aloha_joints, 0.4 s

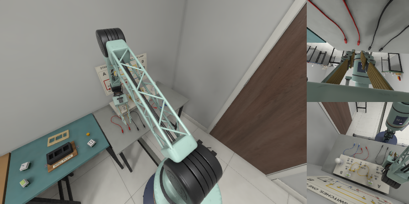R joints 6 62 93 7 78 3, 599 -17 879, -77 20 -60, -25 -97 -1, 26. Torso joints 197. Base. Camera 43 157 1631, 55 -47 -69, -65 -76 0
[0.104, 1.085, 1.621, 0.126, 1.359, 0.050, 0.15, 0.197, 0.000, 0.000, 0.000]

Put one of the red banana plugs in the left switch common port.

[0.104, 1.089, 1.627, 0.130, 1.344, 0.053, 0.15, 0.197, 0.000, 0.000, 0.000]
